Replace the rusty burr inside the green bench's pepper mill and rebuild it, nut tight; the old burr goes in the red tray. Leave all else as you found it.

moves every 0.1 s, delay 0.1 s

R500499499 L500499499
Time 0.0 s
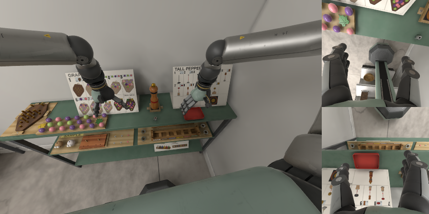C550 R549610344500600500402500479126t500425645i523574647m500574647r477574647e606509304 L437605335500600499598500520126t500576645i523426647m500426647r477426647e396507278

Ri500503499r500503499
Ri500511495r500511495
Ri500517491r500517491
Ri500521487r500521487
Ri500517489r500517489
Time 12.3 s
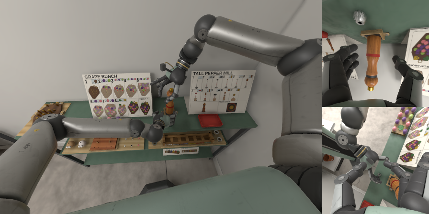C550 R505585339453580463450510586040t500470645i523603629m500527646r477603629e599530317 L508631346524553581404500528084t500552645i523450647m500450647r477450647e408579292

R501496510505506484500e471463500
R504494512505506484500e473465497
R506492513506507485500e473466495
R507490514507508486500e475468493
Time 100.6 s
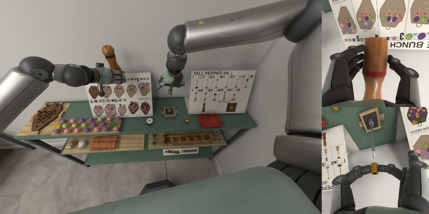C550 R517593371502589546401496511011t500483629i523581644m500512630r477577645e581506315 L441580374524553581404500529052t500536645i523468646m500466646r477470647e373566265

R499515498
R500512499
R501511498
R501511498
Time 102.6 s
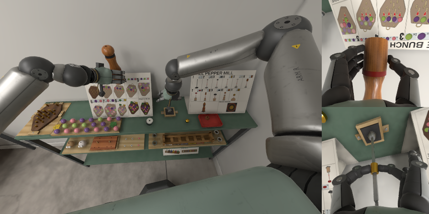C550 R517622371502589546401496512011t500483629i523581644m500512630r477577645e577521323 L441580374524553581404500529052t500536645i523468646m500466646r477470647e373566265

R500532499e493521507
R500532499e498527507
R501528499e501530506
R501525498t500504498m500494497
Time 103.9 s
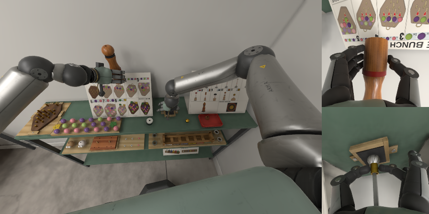C550 R517645371502589546401496512019t500479629i523582644m500516630r477579645e575538327 L441580374524553581404500529052t500536645i523468646m500466646r477470647e373566265

Ri500513490r500513491
R501498496t500501500i500508493r500511492
R500496489i500507494r500509493
R498492482
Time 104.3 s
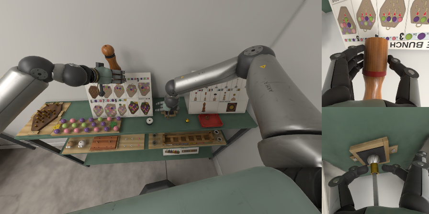C550 R517645370502589546401496512028t500476629i523595636m500522630r477596634e575538327 L441580374524553581404500529052t500536645i523468646m500466646r477470647e373566265

R494487477i500506495
R488483476500499501500t500498500i500505495m500503500
R479483479500497502500t500495500m500506500
R470487480500495502500t500491500i500504496m500509500e480492502
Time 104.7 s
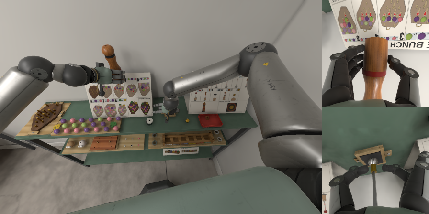C550 R514640362501588547401495511029t500476629i523599632m500522630r477602629e574535327 L441580374524553581404500529052t500536645i523468647m500466646r477470647e373566266

R461494478500494503500t500490503i500502498m500510503e472496503
R456499475500493503500
R454501474499493503500
R459501477499494503500i500502498
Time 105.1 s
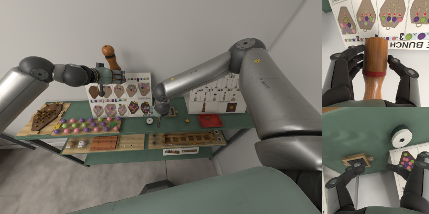C550 R498637352493588546400491502048t500467631i523598633m500532633r477602629e563533328 L441580374524553581404500529052t500536645i523468646m500466646r477470647e373566266

R469501481500495503500i500505496
R480500487500496502500e487503500
R491499494e492498499
Re499500500
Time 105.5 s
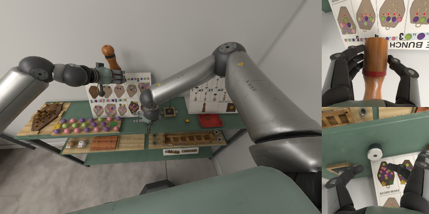C550 R483638344487588545401488495051t500465632i523599632m500534633r477602629e553536328 L441580374524553581404500529052t500536645i523468646m500466646r477470647e373566266

Ri500502498
hold
hold
R501506501i500502498
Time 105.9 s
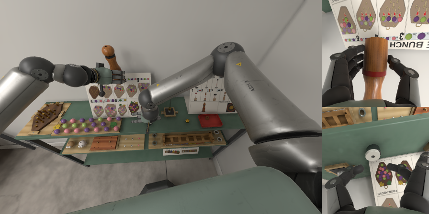C550 R483638344487589545401488494051t500465632i523601631m500534633r477602629e553536328 L441581374524553581404500529052t500536645i523468646m500466646r477470647e373566265

R501513502i500503497
R501519504
R500522505e497515501
R500520505e496514501
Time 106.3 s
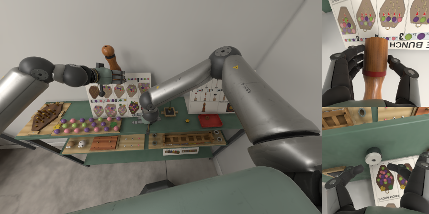C550 R483644346487589545401488494051t500465632i523601631m500534633r477602629e552540329 L441580374524553581404500529052t500536645i523468646m500466646r477470647e373566266

R500517503t500502497i500502498m500499498e497513501
R501514502t500505497m500495497e498511501
R501510502e499507500
R502506501m500496499
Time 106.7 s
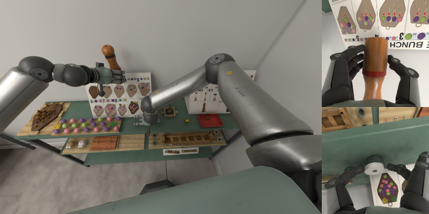C550 R482651348487589545401488494048t500466630i523600631m500532632r477602629e551544329 L441580374524553581404500529052t500536645i523468646m500466646r477470647e373566266

Rm500502500
hold
R501499499t500504500
Rt500506500
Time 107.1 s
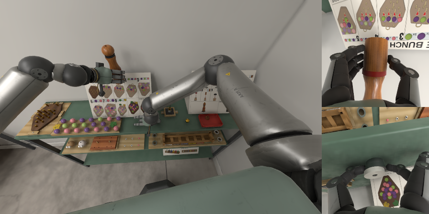C550 R482653348487589545401488494044t500469629i523600632m500532631r477602629e551545329 L441580374524553581404500529052t500536645i523468647m500466646r477470647e373566266

hold
Rt500501500i500502498m500496499r500499501
Rt500502498i500499500m500491497r500496503
R501498499t500504498i500496503m500487496r500494505
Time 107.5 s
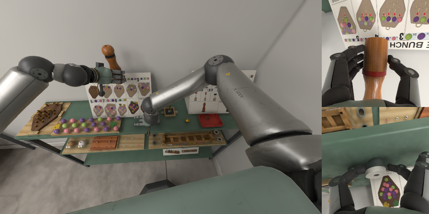C550 R482653348487588545401488494041t500473629i523599632m500532631r477602630e551545329 L441580374524553581404500529052t500536645i523468647m500466646r477470647e373566266

R501492499i500494505m500489497r500494505
R502484500t500506498i500495503r500494505
R507474502t500507497i500497502r500494505
R513466503i500498502r500493505
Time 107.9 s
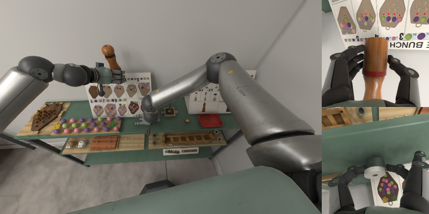C550 R483649348487588545401488494039t500472629i523591639m500529630r477595636e552543329 L441580374524553581404500529052t500536645i523468647m500466646r477470647e373566265

R518459507i500494504e525473498
R522456509i500496503e529468495
R524454509i500499501r500497502e531469493
R524455508r500496502e532473491
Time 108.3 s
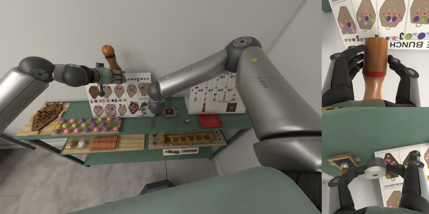C550 R490631352486588545401488494039t500473629i523585642m500529630r477589640e562532328 L441580374524553581404500529052t500536645i523468647m500466646r477470647e373566265

R524454510e531474489
R524455510e531475487
R524455509r500496502
R523455509
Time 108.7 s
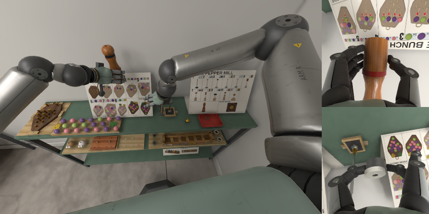C550 R500612356486588545401488494039t500473629i523587641m500529630r477585642e576520323 L441580374524553581404500529052t500536645i523468647m500466646r477470647e373566265

R523455510
R523458511r500497501
R524466517e521489487
R523478523r500497501e516495491
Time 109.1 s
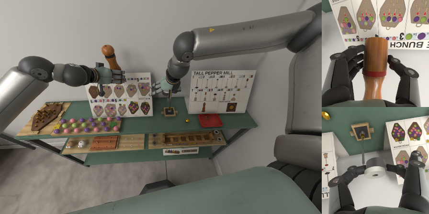C550 R510594361486588545401487494039t500473629i523587641m500529630r477581644e588513316 L441580374524553581404500529052t500536645i523468647m500466646r477470647e373566266

R517491523e508502497
R511500518e505505500
R505502509
R502499502
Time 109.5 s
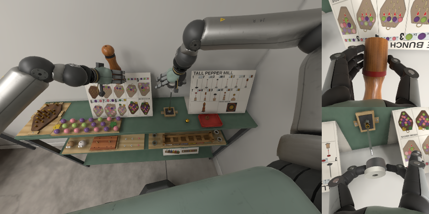C550 R516591371486589544401488494039t500473629i523587641m500529630r477579645e594512313 L440580374524553581404500529052t500536645i523468647m500466646r477470647e373566265

hold
hold
hold
hold
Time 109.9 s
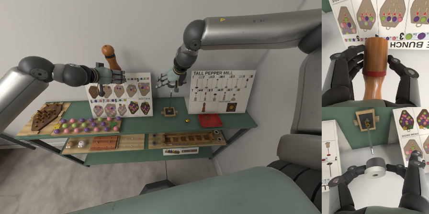C550 R517591371486588545401488494039t500473629i523587641m500529630r477579645e594512314 L441580374524553581404500529052t500536645i523468647m500466646r477470647e373566266

R500507499
R500514498500500499500
R500520498500500497500
R499521498500500497500
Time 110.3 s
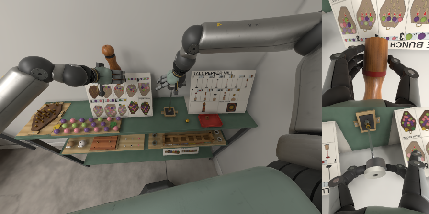C550 R516595371487589545401489494039t500473629i523587641m500529630r477579645e593514314 L440580374524553581404500529052t500536645i523468647m500466646r477470647e373566266

R499519498
R500514498
R501512498
R501511498
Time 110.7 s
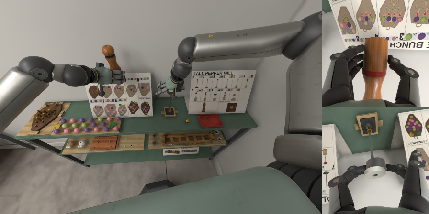C550 R516603370490589544401491494039t500473629i523587641m500529630r477579645e591517317 L441580374524553581404500529052t500536645i523468647m500466646r477470647e373566265

R501511499
R501511499e497504503
R501511499
R500509498
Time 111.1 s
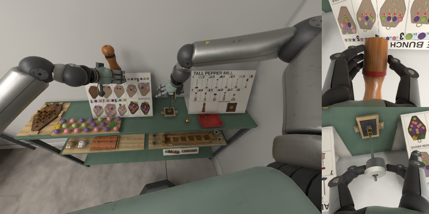C550 R516608371489589545401491494039t500473629i523587641m500529630r477579645e590520318 L441580374524553581404500529052t500536645i523468647m500466646r477470647e373566265

R500505498
hold
hold
hold
hold
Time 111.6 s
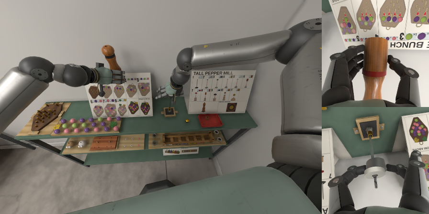C550 R516611370489589544401491494039t500473629i523587641m500529630r477579645e590521319 L441580374524553581404500529052t500536645i523468647m500466646r477470647e373566265

R501508499
R501518499
R501528499
R501534499
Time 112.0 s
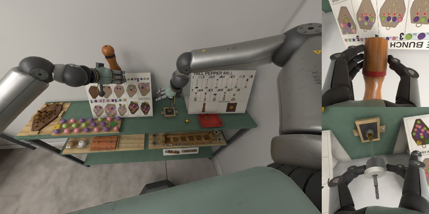C550 R516616371489589545401491494039t500473629i523587641m500529630r477579645e590523320 L441580374524553581404500529052t500536645i523468647m500466646r477470647e373566266

R500538498e492520508
R500537498e492519507
R501535498e495521506
R501536498e494522506
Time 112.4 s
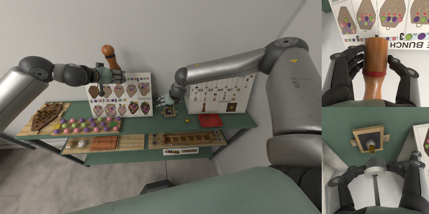C550 R516632371490589544401491494039t500473629i523587641m500529630r477579645e587531323 L441580374524553581404500529052t500536645i523468647m500466646r477470647e373566265

R501533499
R501529499t500505498i500501499m500493499
R501522499t500502499m500498499
R500514498t500499500i500501500m500499500
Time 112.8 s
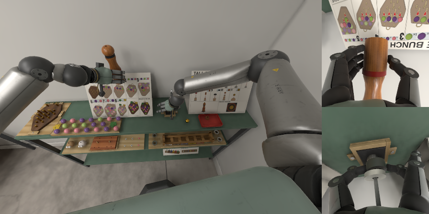C550 R516647371490589544401491494039t500473629i523586642m500530631r477579645e585540325 L441580374524553581404500529052t500536645i523468647m500466646r477470647e373566265

R500505498i500502499m500500499
Rt500499500m500501500
Rm500502500
Rt500497500m500504503
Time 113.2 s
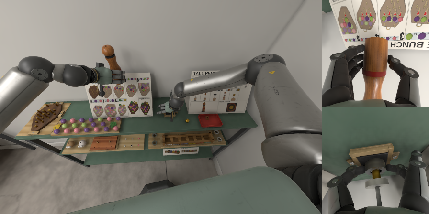C550 R516649371490589545401491494042t500470629i523587641m500530630r477579645e585543325 L440580374524553581404500529052t500536645i523468647m500466646r477470647e373566266

Rt500496501m500504504
Rm500502502
Rt500497501
R501499498t500497502
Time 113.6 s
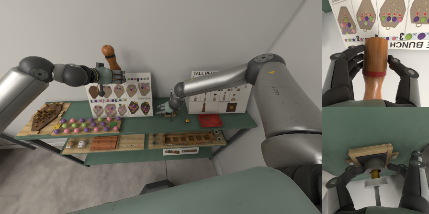C550 R516649371489589545401491494049t500468629i523587641m500534633r477579645e585543325 L441580374524553581404500529052t500536645i523468647m500466646r477470647e373566266

R501497491
R502494483
R503492479499498500500
R505491479499496500500t500499501i500507495r500511494e508493497
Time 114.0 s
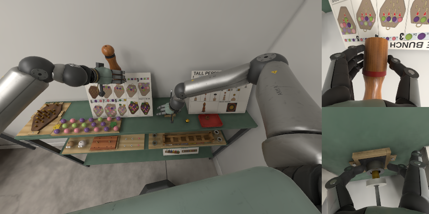C550 R517648366489589544401491494050t500465631i523587641m500534633r477579645e586542325 L441580374524553581404500529052t500536645i523468647m500466646r477470647e373566265

R506492484498491500500i500510493r500516491e514492494
R509495490496486499500i500507495r500516490 Lt500472492r500513497
R511496493496484498500i500510492r500514490e523501490
R512495494496483498500r500509493e523505490
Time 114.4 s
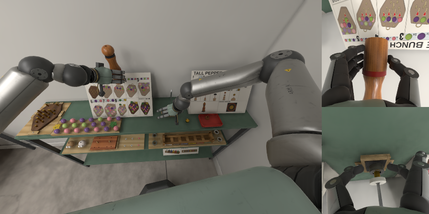C550 R520645360484591538403492478051t500465632i523594636m500534633r477594636e592539322 L441580374524553581404500529052t500536645i523468647m500466646r477470647e373566266

R512496494496482498500i500507494r500507495
R511495494496482498500 L503499498
R511495493496482497500 L510499497
R511495493496483497500 L520500496
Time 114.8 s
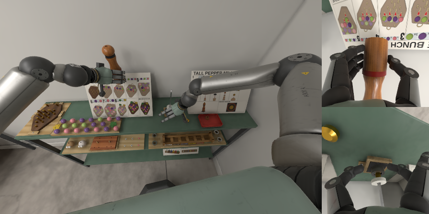C550 R524644358478593528412493454051t500465632i523602630m500534633r477602629e601539318 L441580374524553581404500529052t500536645i523468647m500466646r477470647e373566266

R511495494497483497500 L532500496
R512496494497482497500 L541501495499501500500
R512496493497482496500e505502497 L545501495
R511495493497482496500e503501498 L545501494500501500500
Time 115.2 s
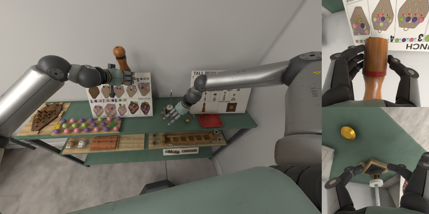C550 R529642355477596517427494432051t500465632i523602630m500534633r477602629e605537315 L456581373525554581404500530052t500536645i523468647m500466646r477470647e379567273

R510495493497482496500e499496500 L544501494500501500500
R510495493498483495500e498494501 L543501494
R510495492498483495500e498495501 L543501494499501500500
R510495493498482496500e497494501 L544501494
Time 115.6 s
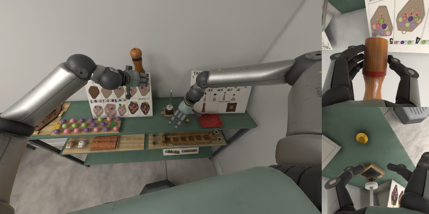C550 R534641352480598508447496415051t500465632i523602630m500534633r477602629e607536314 L475583371526554580405500531052t500536645i523468647m500466646r477470647e390567284

R510495493499482496500e496492501 L543501494500501500500
R510495493499482495500e495493502 L543501494500501500500
R510495492499483495500e496498502 L543501494
R509495493500483495500e500502501 L543500494500501500500
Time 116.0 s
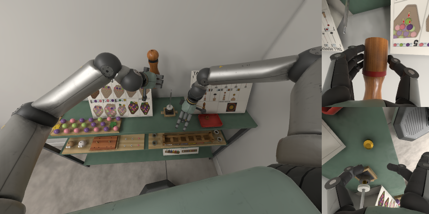C550 R538638349485599501472497404051t500465632i523602630m500534633r477602629e606533314 L494583369527555579405501532052t500536645i523468647m500466646r477470647e404566294

R510495492500482495500 L544501493
R510495492500482495500 L540501494499501500500
R509495492501482495500 L532501494
R509495491501483495500 L521499496
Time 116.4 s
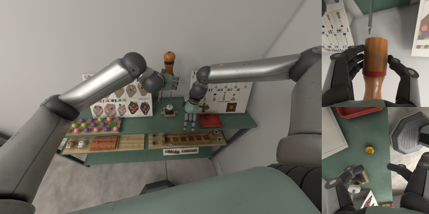C550 R543637346492600498498498400051t500465632i523602630m500534633r477602629e606533314 L512585368528556578406501533052t500536645i523468646m500466646r477470647e420564300

R509495492501483495500 L510499497
R508495493502484496500
R506496494501487497500
R504497496501492498500
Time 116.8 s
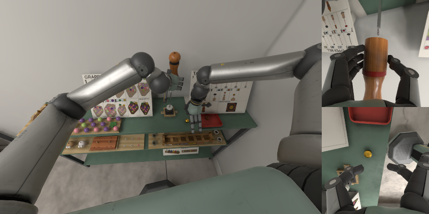C550 R547635344498600499523500403051t500465632i523602630m500534633r477602629e606530313 L516585367528556578406501533052t500536645i523468647m500466646r477470647e425564302

R502498497501496499500
hold
hold
L499498498
hold
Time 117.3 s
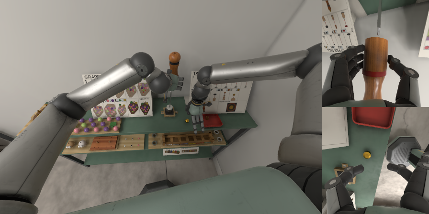C550 R548635343500600500528500404051t500465632i523602630m500534633r477602629e606529312 L516585367528556578406501533052t500536645i523468647m500466646r477470647e425564302

hold
R498499498
L498498498
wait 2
R499499499
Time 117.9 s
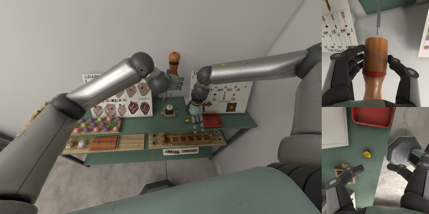C550 R548635343500600500528500404051t500465632i523602630m500534633r477602629e606529313 L516585367528555578406501533052t500536645i523468647m500466646r477470647e425564302

hold
Rt500497502m500502502
Rt500488510m500512510
Rt500475514m500526514
Rt500469512m500534511
Rt500472505m500523505
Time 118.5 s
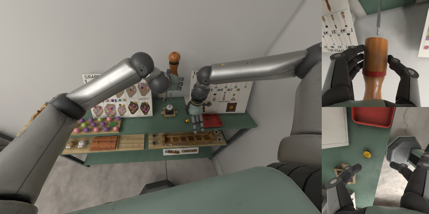C550 R548635343500600500528500404075t500454641i523602630m500547643r477602629e606529313 L516585367528555578406501533052t500536645i523468647m500466646r477470647e425564302

Rm500515500
Rt500491498
Rt500496499
Rt500499500
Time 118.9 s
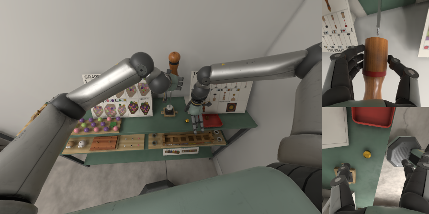C550 R548635343500600500528500404126t500427646i523602630m500573647r477602629e606529313 L516585367528555578406501533052t500536645i523468647m500466646r477470647e425564302

Rt500503500m500496500 L499502497
Rt500508500m500492500 L499508497
Rt500510500m500490500 L498514498
Rt500510499m500490499 L497519498
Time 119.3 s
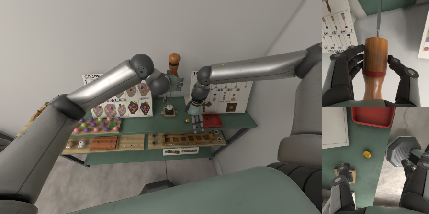C550 R548635343500600500528500404123t500429646i523602630m500570647r477602629e606529313 L516587367528555578406501533052t500536645i523468647m500466646r477470647e424565302

Rt500509499m500490499 L498522498
Rt500507499m500490499 L499524498
Rt500506500m500489500 L499524498e492509495
Rt500506500m500489500 L499524498e491506496
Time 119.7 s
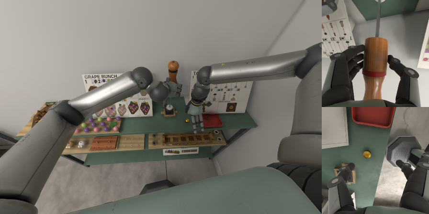C550 R548635343500600500528500404099t500440645i523602630m500557646r477602629e606529313 L516597367528556578406501533052t500536645i523468647m500466646r477470647e422571299

Rt500507500m500488500 L499525498
Rt500508500m500488500 L499525498
Rt500509500m500488500 L499525499
Rt500509500m500489500 L499524499
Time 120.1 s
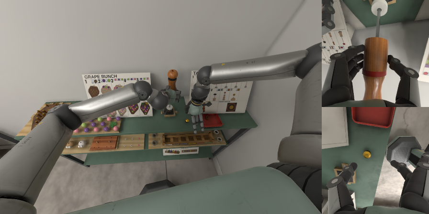C550 R548635343500600500528500404079t500446645i523602630m500543646r477602629e606529313 L516608367528556578406501533052t500536645i523468647m500466646r477470647e418574298

Rt500509500m500488500 L499525498
Rt500509500m500495500 L500524498
Rt500509500m500495500 L499521498
Rt500509500 L499516498
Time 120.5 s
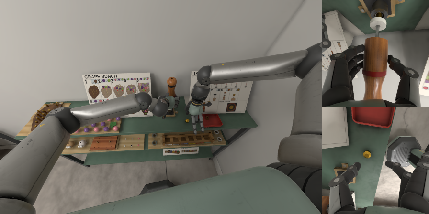C550 R548635343500600500528500404057t500456645i523602630m500531646r477602629e606529313 L516619367528556578406501533052t500536645i523468646m500466646r477470647e417576296

Rt500510500 L499510499
Rt500501500
Rt500503499i500499500m500492499r500499501
Ri500500499m500499500r500500499
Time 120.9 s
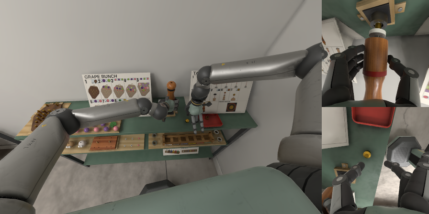C550 R548635343500600500528500404046t500465645i523602630m500529646r477602629e606529313 L516625367528555578406501533052t500536645i523468647m500466646r477470647e416577296

Rt500505500
R499499503t500505500r500501499 L499500498
R498499510t500501500m500501500e491497505 L499503499
R498499515t500503499i500503497m500494498r500499501 L499506499
